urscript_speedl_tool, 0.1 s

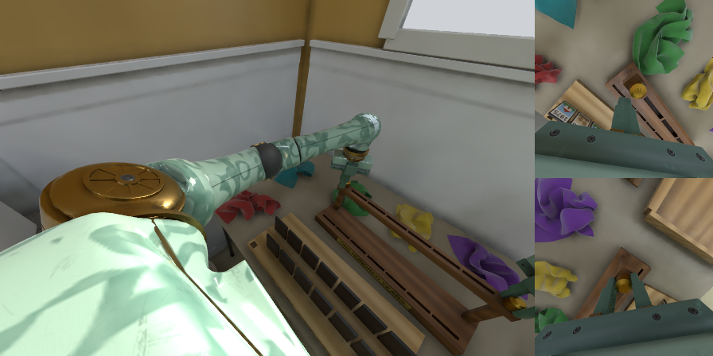R 532 467 107, 0 100 1, -15 1 -99, 26. L 260 454 456, 0 100 -1, 95 0 -31, 0. Base. Camera 1407, 0 68 73, 100 0 0

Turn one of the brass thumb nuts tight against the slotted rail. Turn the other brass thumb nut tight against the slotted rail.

speedl(in_tool([0.000, 0.000, 0.000, 0.00, 0.00, 0.00]), a=5) # right
rq_move(255) # right
speedl(in_tool([0.001, 0.012, -0.039, -0.02, 0.00, -1.41]), a=5) # left
rq_move(162) # left
set_base([0.000, 0.000, 0.00])
